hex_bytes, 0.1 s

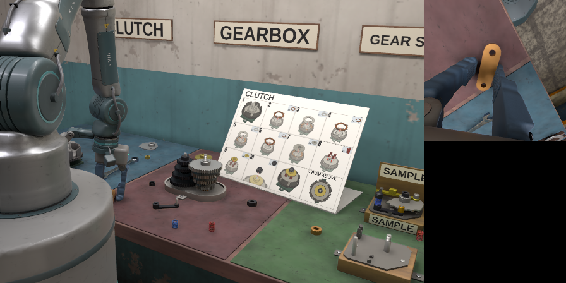R -293 485 1053, -11 99 0, -99 -11 -9, 36. Base. Camera 497, 1 29 96, 100 -2 0

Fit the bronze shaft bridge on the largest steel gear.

8008008007F6808801FE9800800800
